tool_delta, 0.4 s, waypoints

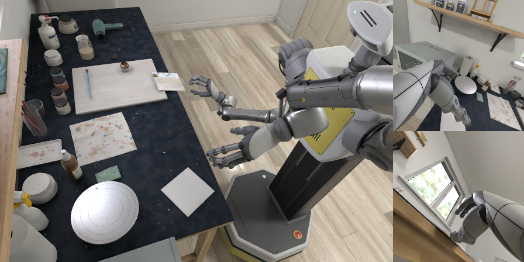R 61 907 1064, -97 13 21, -13 -99 1, 45, tips 14 21 134, 25 81 135, 7 82 135, -11 82 131. L 129 570 444, -66 63 42, 54 1 84, 104, tips 9 10 133, 25 -112 135, 6 -113 135, -11 -113 131. Camera 927, 7 76 64, 100 -9 0

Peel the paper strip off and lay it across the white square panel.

R507476501486491502499t500499500m500499500 L500500500500500500500
